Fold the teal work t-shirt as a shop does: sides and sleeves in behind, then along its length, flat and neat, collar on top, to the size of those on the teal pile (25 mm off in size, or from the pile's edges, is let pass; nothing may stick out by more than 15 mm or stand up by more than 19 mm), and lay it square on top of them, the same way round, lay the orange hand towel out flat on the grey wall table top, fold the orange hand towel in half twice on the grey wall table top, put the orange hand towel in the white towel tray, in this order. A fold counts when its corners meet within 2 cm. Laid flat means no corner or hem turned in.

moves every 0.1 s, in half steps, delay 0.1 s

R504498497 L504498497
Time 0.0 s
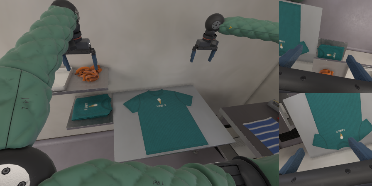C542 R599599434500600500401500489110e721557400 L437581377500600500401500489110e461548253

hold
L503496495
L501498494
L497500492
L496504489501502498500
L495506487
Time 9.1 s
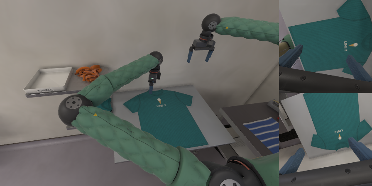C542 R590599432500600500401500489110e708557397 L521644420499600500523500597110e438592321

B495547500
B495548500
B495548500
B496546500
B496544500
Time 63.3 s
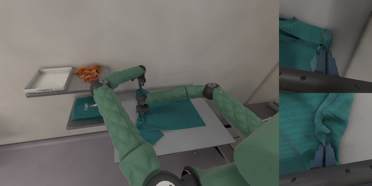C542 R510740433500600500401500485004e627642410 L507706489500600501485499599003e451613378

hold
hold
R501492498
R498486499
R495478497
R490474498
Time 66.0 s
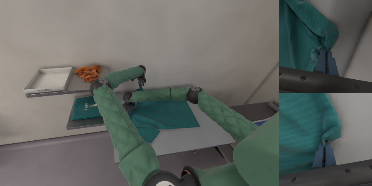C542 R481738435500600499401500485004e598645403 L506706489500600501485499599003e451613378

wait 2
R504496497 L504496497 B500501500
R507496494 L507496494 B501502500
R510496494 L512496493 B503504500
R514496493 L515496492 B504506500
R518496491 L518498491 B505508500
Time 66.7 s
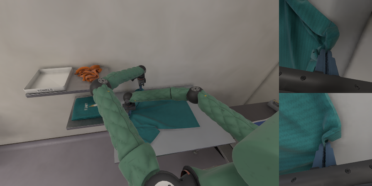C542 R481737435500600500401500485004e598645404 L507706488500600501485499599003e450613379

R521498488 L520498490 B506509500
R524496487 L524494487 B507510500
R528496487 L529494485 B507512500
R531496486 L530496483 B508513500
R530496483 L529498485e525510516 B508513500
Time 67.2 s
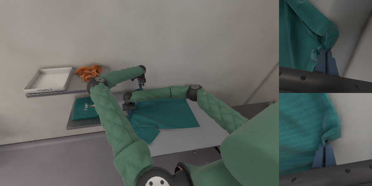C542 R481737435500600500401500485004e599644409 L507706489500600501485499599003e444613383

R530496483 L529496485 B509514501
R531498486 L532496484 B509514501
R529498485 L530496483 B509514500
R529496485 L530496483 B508513500
R529496485 L529494485 B508513500
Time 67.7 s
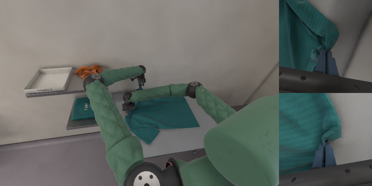C542 R480737435500600500401500485004e599642415 L506706489500600501485499599003e438611387

R526496483 L527496486 B507511500
R524496487 L524496487 B507510500
R519496492 L521498488 B505509500
R515496492 L518496491 B504507500
R512496493 L512496493 B503505500
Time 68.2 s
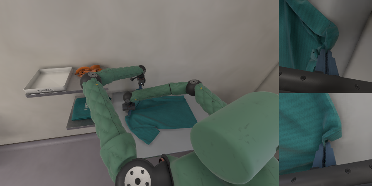C542 R480738435500600499401500485004e599642419 L506706489500600501485499599003e434611390

R509496495 B503503500
L506496496
hold
hold
R502496496
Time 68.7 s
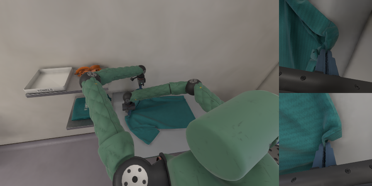C542 R480738436500600499401500485004e599641419 L506706489500600501485499599003e433611391

hold
hold
hold
hold
R497498496502500501512
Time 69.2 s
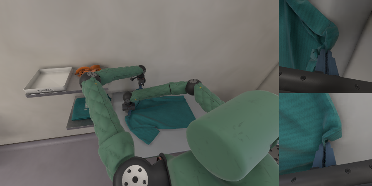C542 R480738436500600499401500485004e599642419 L506706489500600501485499599003e433611391

R491500496502500501528
R486502496 L502496496
R486502498500500500520
R484500497
R485498495500500500503
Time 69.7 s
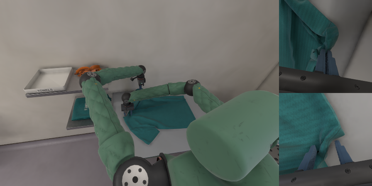C542 R477739435500600500401500485047e596643419 L506706489500600501485499599003e433611391

R489490495
R495480497
R500466500
R503460499
R504470497
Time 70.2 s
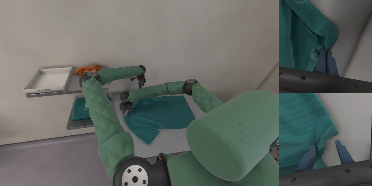C542 R475733435500600500401500485050e595640419 L506706489500600501485499599003e433611391

hold
hold
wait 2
R503496499
R504496500
hold
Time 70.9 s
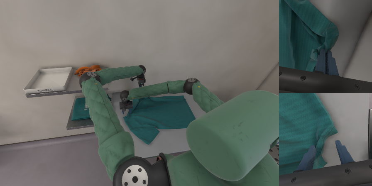C542 R475732435500600500401500485050e595639419 L506706489500600501485499599003e433611391

hold
hold
R504492502 L498496499
R506486505500500500497 L495494502502500501500
R508478511 L491492505504500500500
R510472516 L488492506506500501500
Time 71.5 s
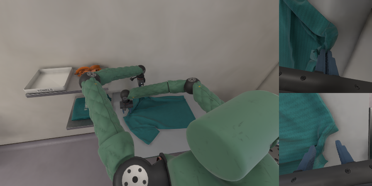C542 R476730437500600500401500485048e596638419 L505705490500600502485498599003e432611390

R513468524501500503495 L482492509508500502500
R516468532501500503491 L479492512508502502500
R517478539500500500500 L475492515510502502500
R514488544500500500496 L473494516510502502500
R514496546500500500500 L473498516511502501500
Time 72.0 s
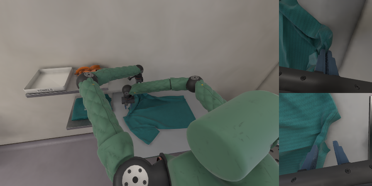C542 R479725446500600500401500485034e599635420 L499705493499600510486490599003e429610388

R514498546 L475500515511502501500e503512504
R510500540 L481500511508500502500e506514505
R507500532500500500496 L485498508507500503500e508514506
R505500522 L489500504
R504500515 L494498504504502500500
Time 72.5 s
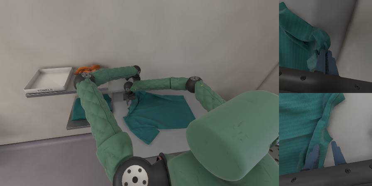C542 R481725456500600499401500485030e599637420 L493706497498599516487483598003e427610387

R503498508
hold
hold
hold
hold
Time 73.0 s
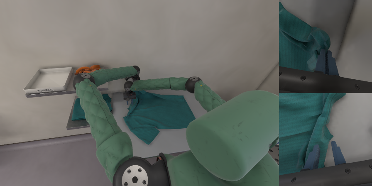C542 R481726457500600500401500485030e599637420 L493706497498598518488482598003e426610386

hold
hold
L505494498
L507494499
hold
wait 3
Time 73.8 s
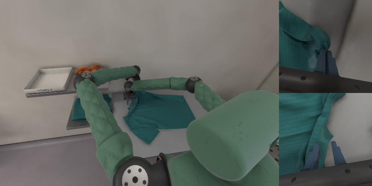C542 R481726457500600500401500485030e598637420 L494706497498598518488482598003e427610387

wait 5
R505498504504500500497
R506502512508500502492
R505506518513500502500
R508508521514500502492
R507510528519500502500
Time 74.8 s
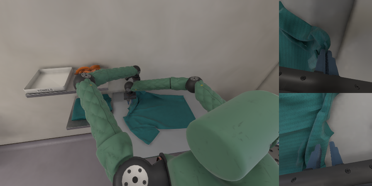C542 R482727461499600507401500485014e599636420 L494706497498598518488482598003e427610387

R509512533522500501494
R508512530523500502500
R509512528525500503495
R506512525522500504500
R506516520521500503500
